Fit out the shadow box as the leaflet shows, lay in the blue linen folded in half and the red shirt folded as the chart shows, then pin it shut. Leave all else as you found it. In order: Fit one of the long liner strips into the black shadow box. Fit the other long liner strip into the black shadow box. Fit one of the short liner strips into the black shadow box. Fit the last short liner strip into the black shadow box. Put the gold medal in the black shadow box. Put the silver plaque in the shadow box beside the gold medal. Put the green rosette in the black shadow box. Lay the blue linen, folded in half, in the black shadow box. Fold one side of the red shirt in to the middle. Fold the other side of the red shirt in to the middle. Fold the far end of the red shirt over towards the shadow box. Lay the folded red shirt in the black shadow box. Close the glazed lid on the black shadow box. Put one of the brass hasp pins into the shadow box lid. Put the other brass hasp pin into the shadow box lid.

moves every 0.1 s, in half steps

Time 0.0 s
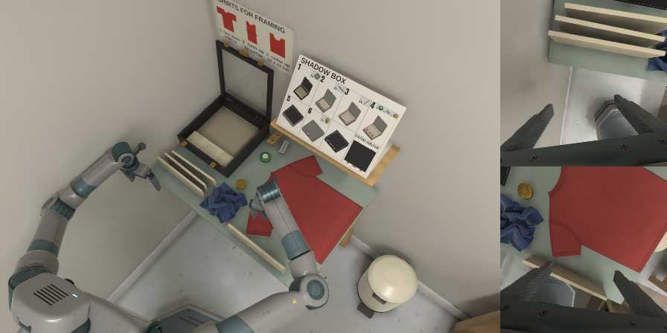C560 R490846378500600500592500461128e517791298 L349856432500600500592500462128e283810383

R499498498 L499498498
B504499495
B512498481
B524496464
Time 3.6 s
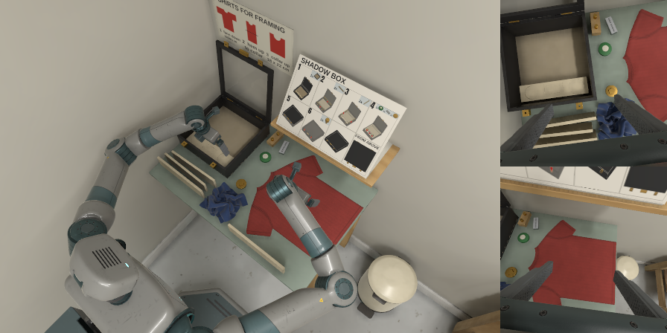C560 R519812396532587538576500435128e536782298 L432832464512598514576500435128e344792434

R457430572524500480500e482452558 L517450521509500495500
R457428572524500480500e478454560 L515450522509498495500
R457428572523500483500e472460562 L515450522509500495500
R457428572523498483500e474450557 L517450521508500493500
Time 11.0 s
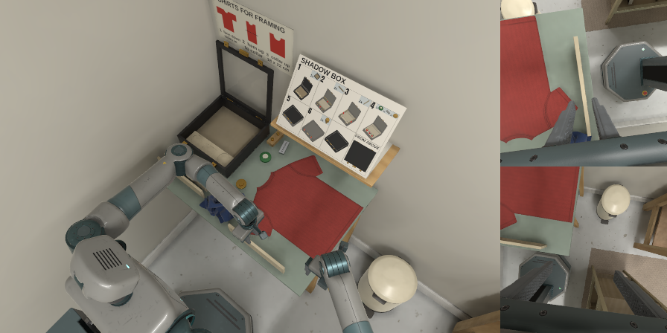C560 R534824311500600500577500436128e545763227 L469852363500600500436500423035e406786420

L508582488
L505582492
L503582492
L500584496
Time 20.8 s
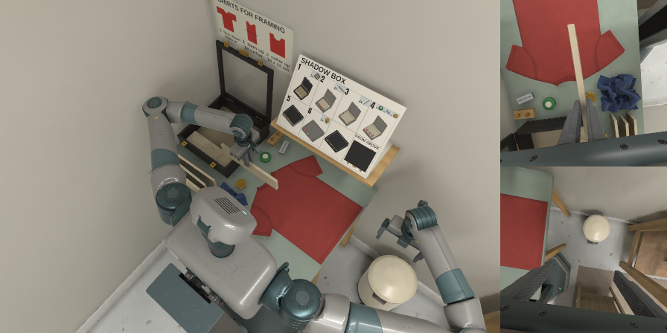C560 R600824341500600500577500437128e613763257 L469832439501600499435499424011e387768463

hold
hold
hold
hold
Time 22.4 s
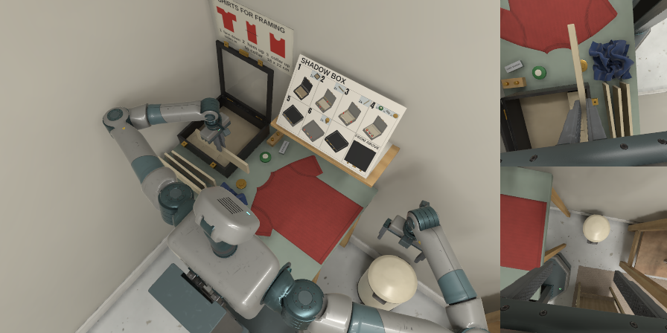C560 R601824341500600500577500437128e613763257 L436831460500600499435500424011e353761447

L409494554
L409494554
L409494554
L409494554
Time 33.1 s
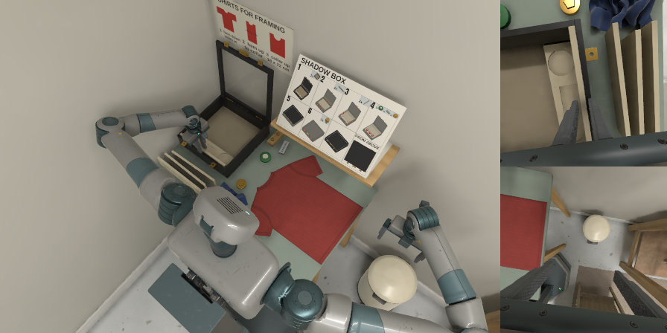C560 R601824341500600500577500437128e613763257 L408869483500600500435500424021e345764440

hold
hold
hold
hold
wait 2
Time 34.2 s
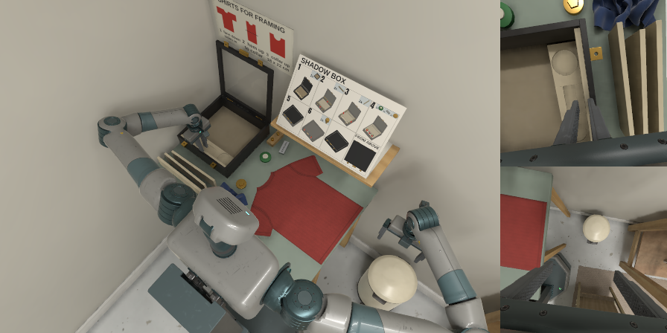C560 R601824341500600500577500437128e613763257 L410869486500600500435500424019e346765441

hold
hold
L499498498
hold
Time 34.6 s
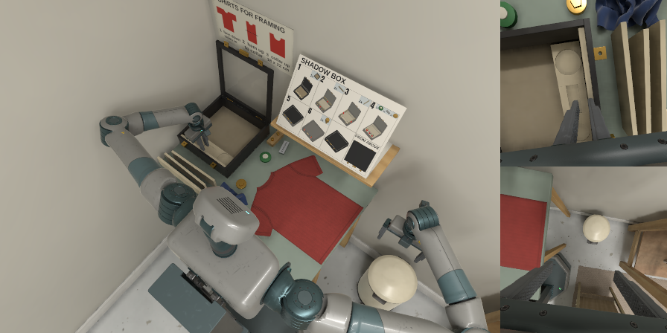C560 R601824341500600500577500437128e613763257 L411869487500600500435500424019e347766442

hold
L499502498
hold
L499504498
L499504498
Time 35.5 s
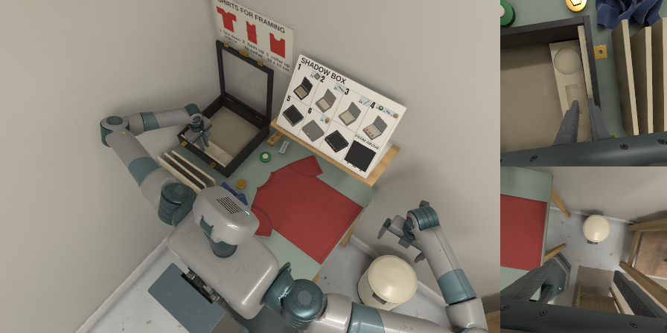C560 R601824341500600500577500437128e613763257 L410871487500600500435500424019e348767442

L499504498
L499506498
L499508498
L499510496
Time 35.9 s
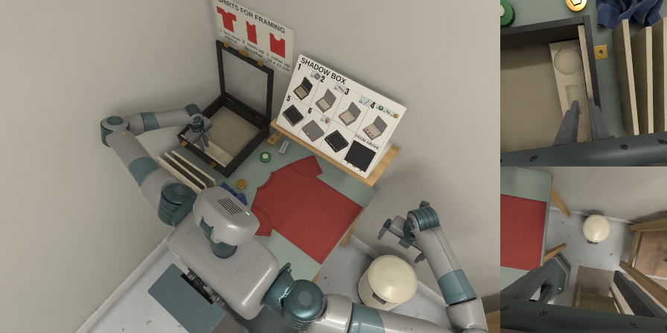C560 R601824341500600500577500437128e613763257 L410871487500600500435500424019e348767442

L499514496
L499516496
L499518496
L499520496
L499500498
hold
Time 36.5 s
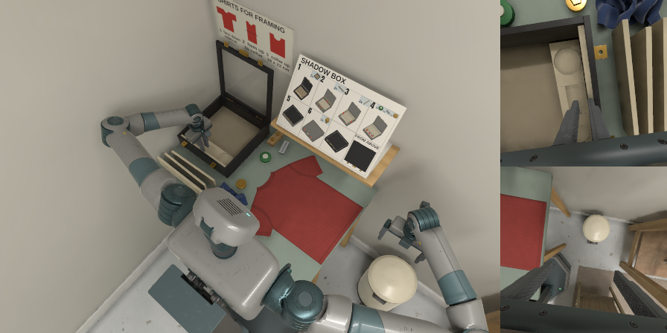C560 R601824341500600500577500437128e613763257 L410871487500600499435499424019e348767442

hold
hold
hold
hold
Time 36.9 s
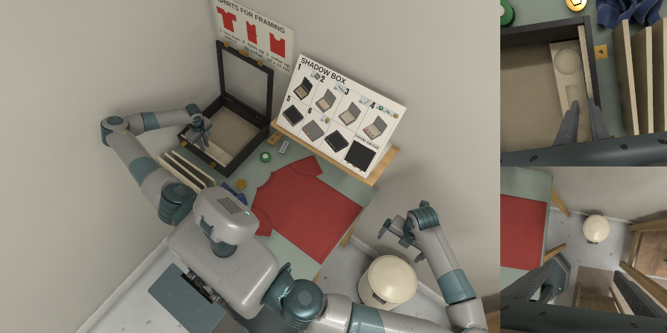C560 R601824341500600500577500437128e613763257 L410871487500600499435500424019e348767442

L491474486502500499500
L477450472
L458450452
L443468434502500499503
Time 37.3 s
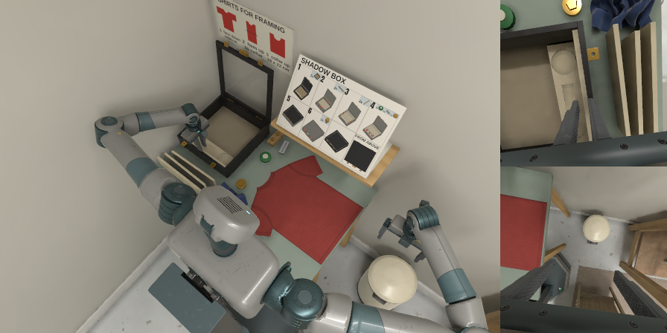C560 R601824342500600500577500437128e613763257 L407865483500600500435500424019e343763438

L435490424500500500503
L430500422
L429504420
L429502420
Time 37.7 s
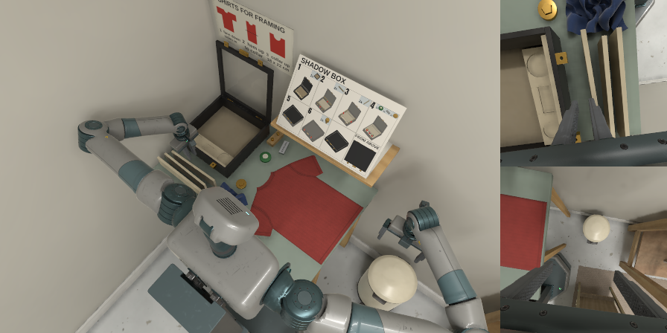C560 R601824341500600500577500437128e613763257 L395864470500600501435501424022e334754428

L429502420
L432504421e463456443
L441520435
L456536451
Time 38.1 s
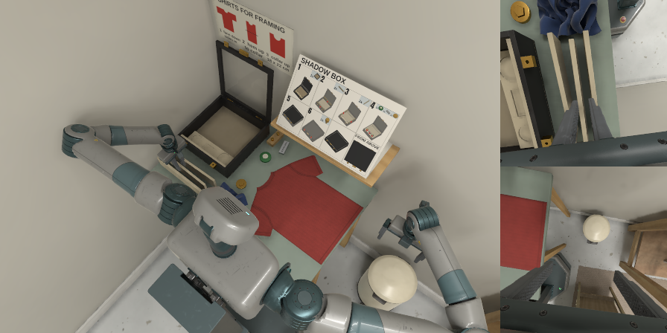C560 R601824341500600500577500437128e613763257 L383866457500600501435501424022e327746419

L473532469
L488518485
hold
hold
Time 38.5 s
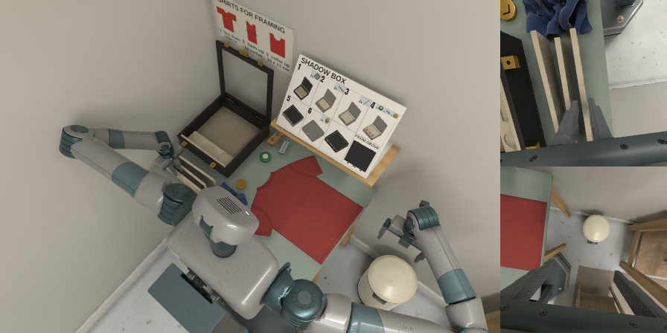C560 R601824341500600500577500437128e613763257 L380870454500600500435500424022e327746418

hold
L499510498
L499524498
L499534498
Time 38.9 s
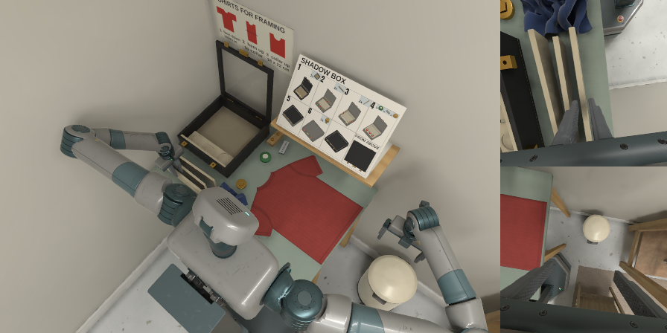C560 R601824341500600500577500437128e613763257 L380873453500600500435500424022e328747419

L500532500
L500522500
L499510498
hold
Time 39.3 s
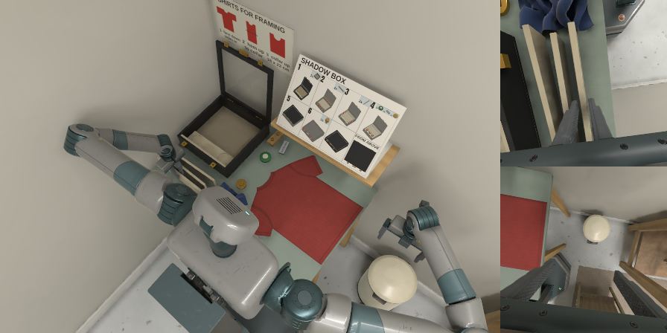C560 R601824341500600500577500437128e613763257 L380877454500600500435500424022e329749421

hold
hold
L499498498500500500478
hold
hold
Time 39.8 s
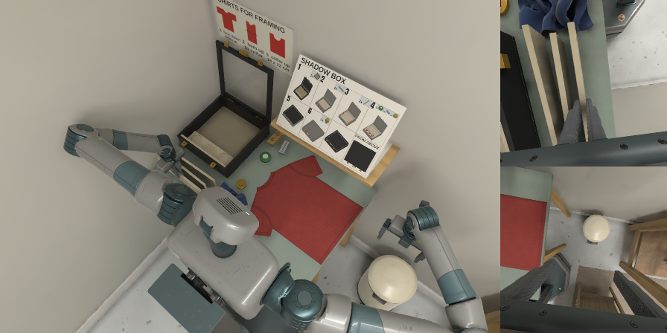C560 R601824341500600500577500437128e613763257 L380877454500600500435500424011e329749421

hold
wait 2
L501462497
L501424497
L501394497
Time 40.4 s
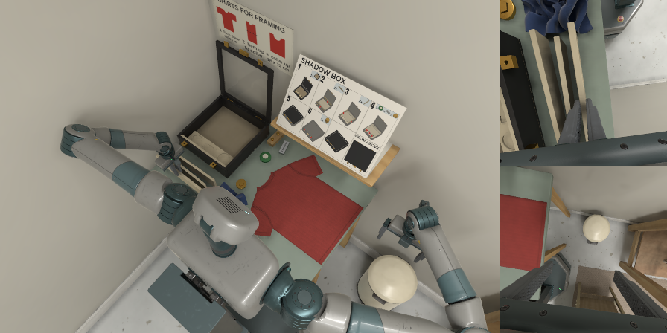C560 R601824341500600500577500437128e613763257 L380869454500600500435500424011e328746419

L501388497e477460451
L506396504e483472460
L514410514e487486473
L532440535
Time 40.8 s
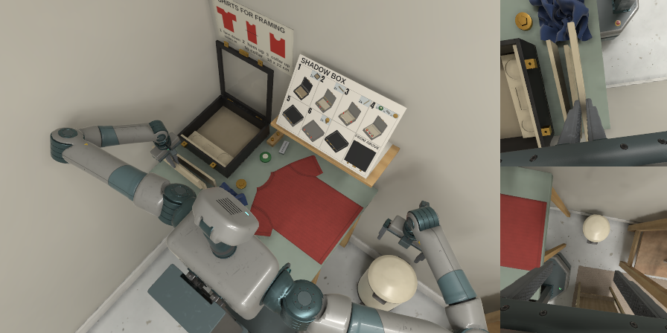C560 R601824341500600500577500437128e613763257 L382852455500600500435500424011e324740411

L549466556
L564486572
L568494579
L571498580
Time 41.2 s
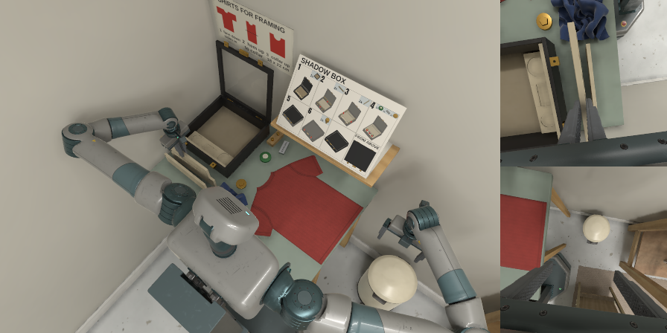C560 R601824341500600500577500437128e613763257 L393849468500600500435500424011e328746420

L571496580
L571496580
L571496580
L571496580
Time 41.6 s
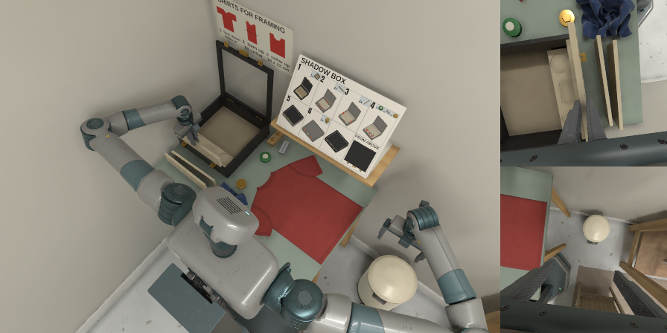C560 R601824341500600500577500437128e613763257 L405849482500600500435500424011e338756433

L571496580
L571496580
L571496580e577544563
L570496578e584536562
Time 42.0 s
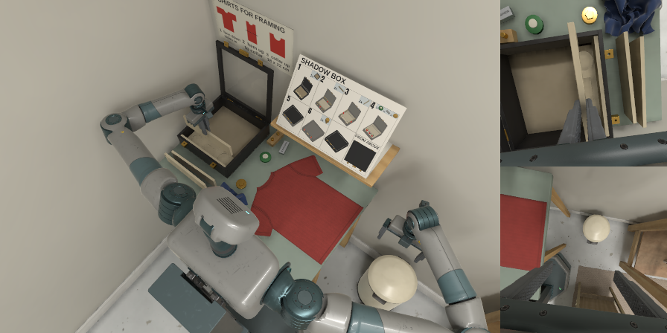C560 R601824341500600500577500437128e613763257 L418849496500600499435500424011e350765444

L571494580e587532559
L571494580
L571494580
L571496580
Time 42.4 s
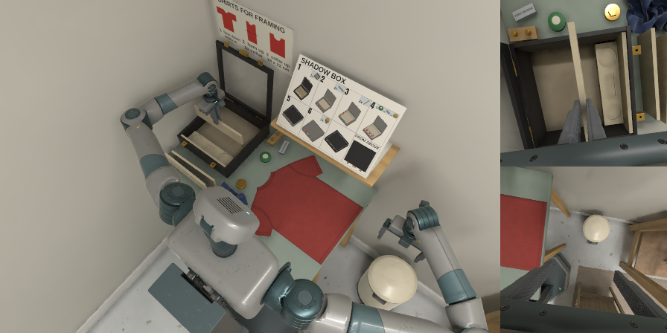C560 R601824341500600500577500437128e613763257 L430848511500600499435500424011e365771453

L570496578
L570498578
L568504577
L564520574
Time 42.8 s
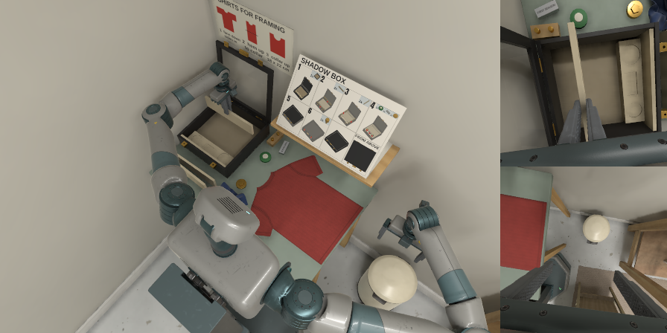C560 R601824341500600500577500437128e613763257 L443849525500600499435500424011e383775461

L557534566
L536530544
L517516521
L502502506
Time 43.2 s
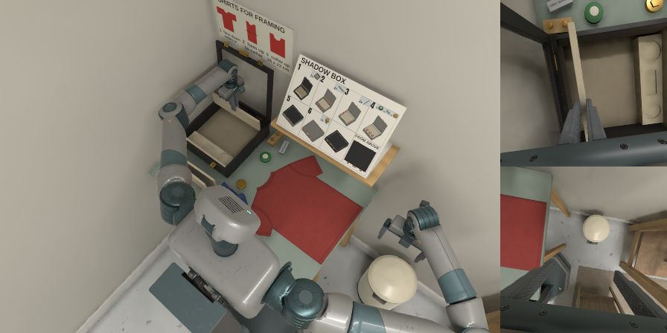C560 R601824341500600500577500437128e613763257 L450854532500600500435500424011e398778464

hold
hold
hold
hold
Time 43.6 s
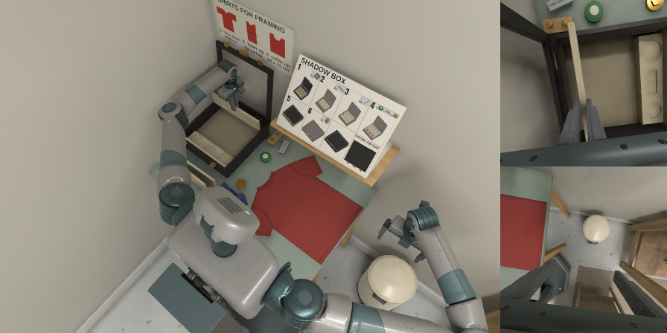C560 R601824341500600500577500437128e613763257 L449854532500600500435500424011e398778464

hold
hold
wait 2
L497496499
hold
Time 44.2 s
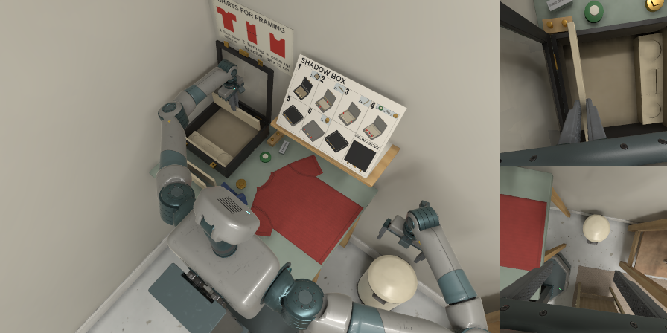C560 R601824341500600500577500437128e613763257 L449854532500600500435500424011e398778464

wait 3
L499498498
L499502498
L499504496
L499504496
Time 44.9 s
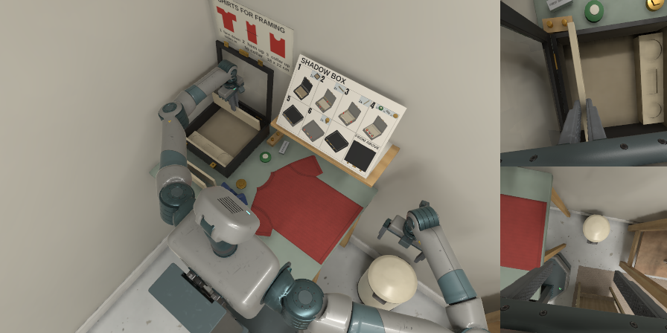C560 R601824341500600500577500437128e613763257 L449855533500600500435500424011e398778464

L499504496
L499504498
L499504498
L499504498
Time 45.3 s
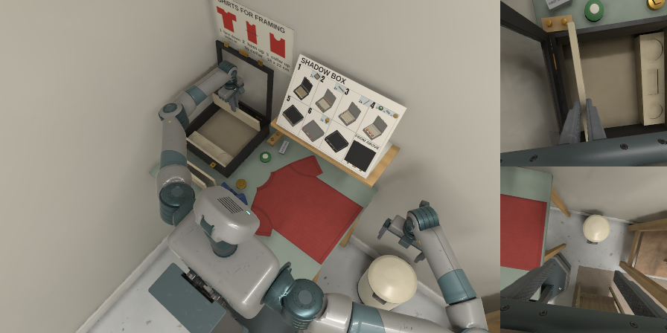C560 R601824341500600500577500437128e613763257 L449856533500600500435500424011e398779464

L499504498
hold
L499500498
hold
L499498496
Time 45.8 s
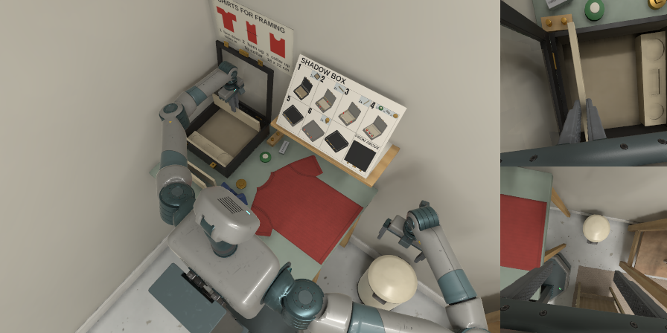C560 R601824341500600500577500437128e613763257 L449857533500600500435500424011e399779464

L499498496
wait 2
L499500498
L499504498
L499508498
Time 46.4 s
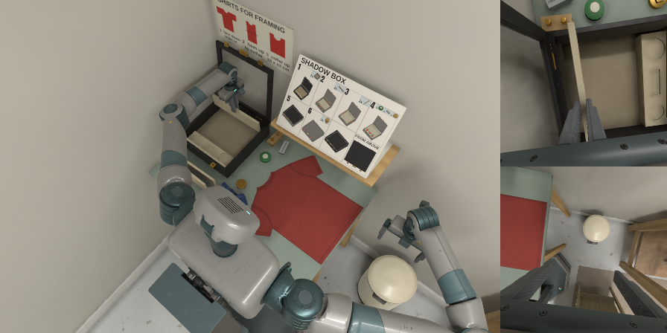C560 R601824341500600500577500437128e613763257 L449858533500600500435500424011e399780464

L499510498
L499512496
L499512496
L499512498
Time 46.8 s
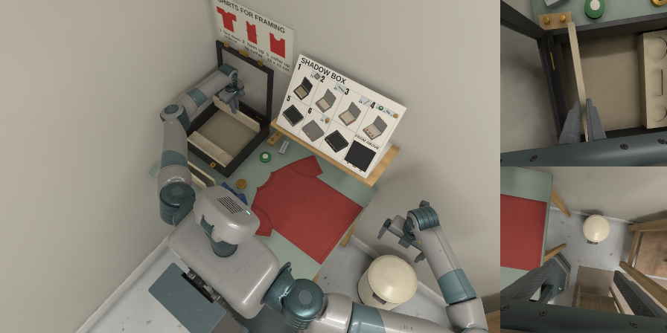C560 R601824341500600500577500437128e613763257 L449860532500600500435500424011e399781464

L499510498
L499510498
L499510498
L499512498
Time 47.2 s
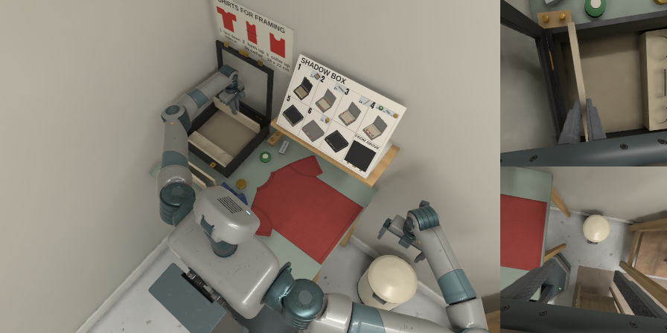C560 R601824341500600500577500437128e613763257 L449863533500600500435500424011e400782463

L499512496
L499512496
L499510496
L499510498
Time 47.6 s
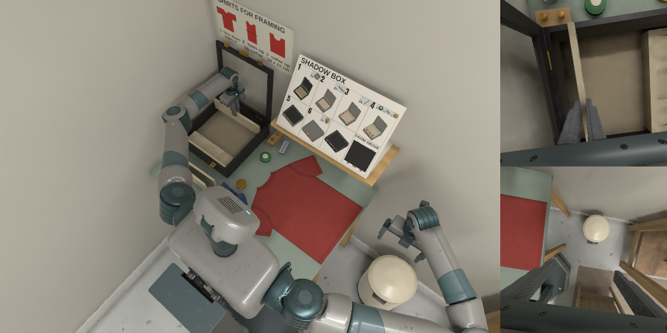C560 R601824341500600500577500437128e613763257 L449865532500600500435500424011e400783463

L499510498
L499512498
L499512498
L499512498
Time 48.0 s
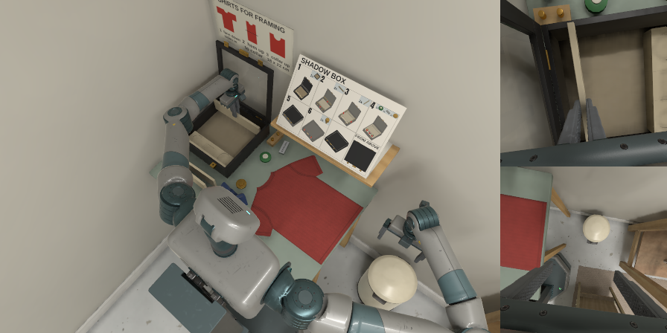C560 R601824341500600500577500437128e613763257 L449868533500600500435500424011e401784463

L499512498
L499512496
L499512496
L499510496501500502500
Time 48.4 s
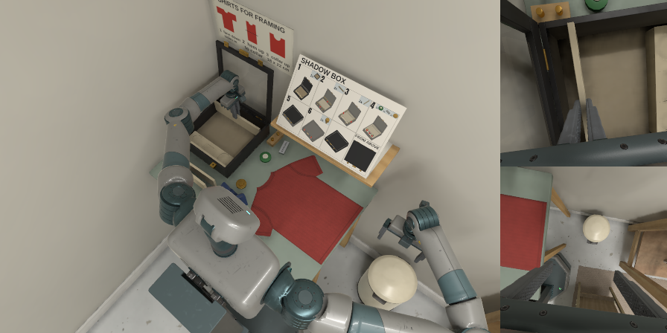C560 R601824341500600500577500437128e613763257 L449870532500600500435500424011e402786463

L499510498
L499508498
hold
hold
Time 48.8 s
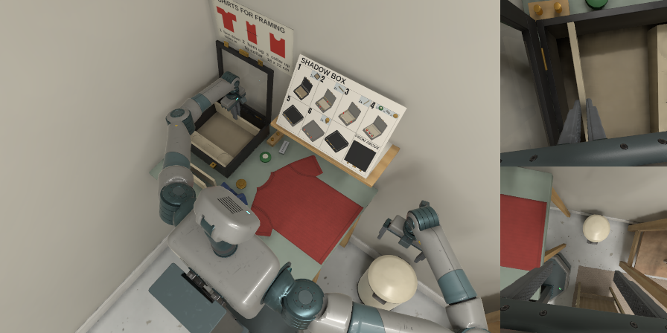C560 R601824341500600500577500437128e613763257 L449872532499600500435500424011e403786463

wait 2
L499498498e510494503
L499500498
L499502498
L497504497
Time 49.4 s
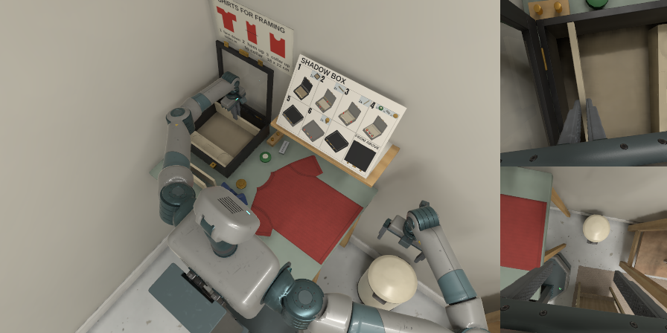C560 R601824341500600500577500437128e613763257 L449873533499600500435500424011e403786463

L497504497
L499504498
L499504498
L499504498
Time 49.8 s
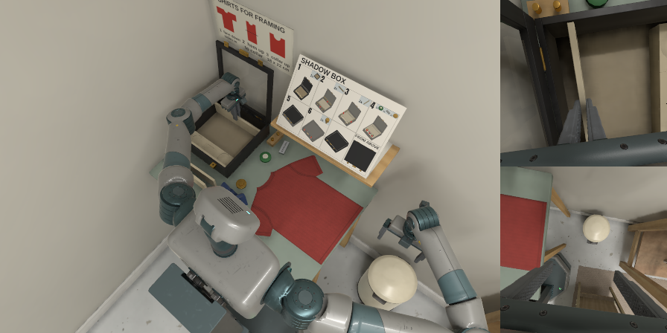C560 R601824341500600500577500437128e613763257 L449874533499600500435500424011e403786463

L499504498
L499502498
hold
hold
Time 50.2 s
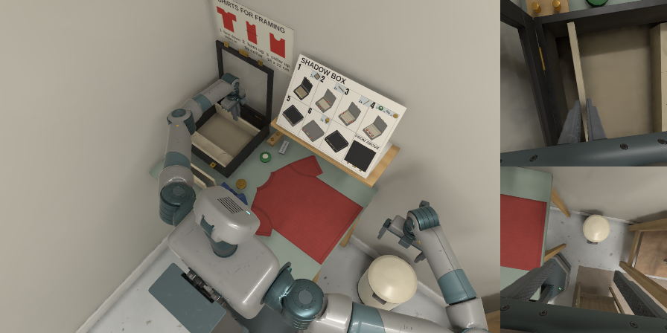C560 R601824341500600500577500437128e613763257 L449875533500600500435500424011e404787463

hold
hold
hold
L499500498500500500510
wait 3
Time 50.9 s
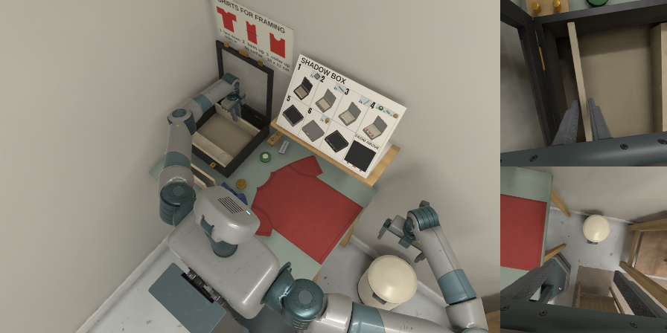C560 R601824341500600500577500437128e613763257 L449875533500600500435500424021e404787463

hold
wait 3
L499474496
L496456495502500499492
L489450487505500496500
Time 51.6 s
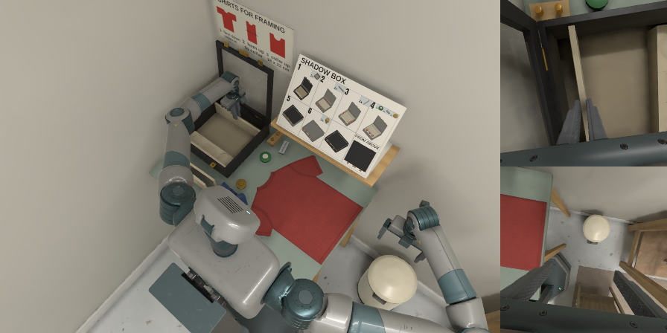C560 R601824341500600500577500437128e613763257 L449871532500600501435501424013e402785463

L478466476509500495495
L473490469510500492500
L475510469511500489500
L485532478512500487500
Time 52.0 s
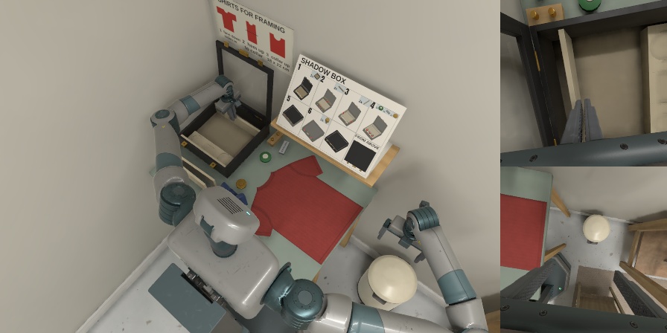C560 R601824341500600500577500437128e613763257 L445869528505600507435509424006e389784460

L494550489512500487494
L499560496513500489500
L500562500513500489500
L502562499
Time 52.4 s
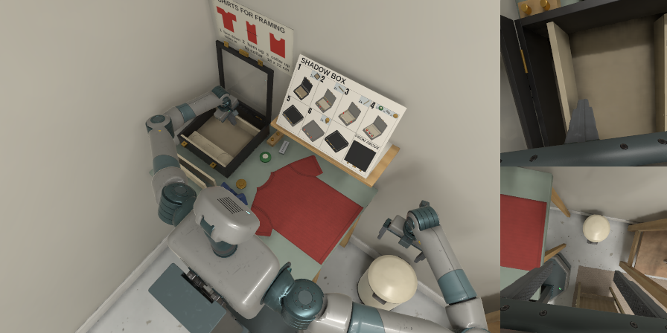C560 R601824341500600500577500437128e613763257 L445880528512598515436519425000e382788457

L503558501
L503540501
L500520500
hold
